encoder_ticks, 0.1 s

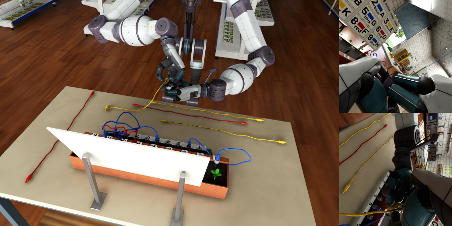R joints 68 31 -64 114 30 -73 -24, 709 -1 238, 68 -33 -65, 25 94 -22, 11, tips 24 36 133, 26 81 135, 8 54 91. L joints 44 35 -44 90 132 -33 7, 697 -9 224, -26 -97 0, -97 26 1, 0, tips 21 -45 132, 27 -71 136, 9 -56 78. Torso joints 553. Base. Camera 1590 176 861, -74 -13 -66, -20 98 4
2820,2406,1317,3344,2388,1213,1772,11,24,36,133,26,81,135,8,54,91,2551,2446,1543,3068,3545,1669,2125,0,21,-45,132,27,-71,136,9,-56,78,553,0,0,2048

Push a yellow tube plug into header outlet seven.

2820,2404,1311,3339,2381,1208,1770,12,24,36,133,25,82,135,8,54,94,2557,2450,1538,3074,3541,1675,2133,0,26,-58,126,30,-57,128,9,-56,78,553,0,0,2048
